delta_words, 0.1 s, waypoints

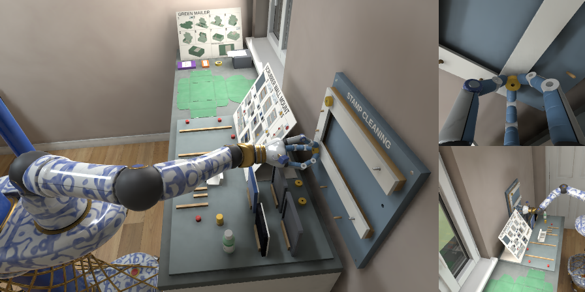R 257 577 606, 100 1 8, 0 100 -2, 19, tips 0 -16 146, 17 9 146, -14 7 145. Base. Camera 801, -3 67 74, 100 4 0

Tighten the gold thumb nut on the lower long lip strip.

R left 1 down 2 near 1 tipaway 16 tipleft 1 close 15t500521488i472485481m525486483 B500500499
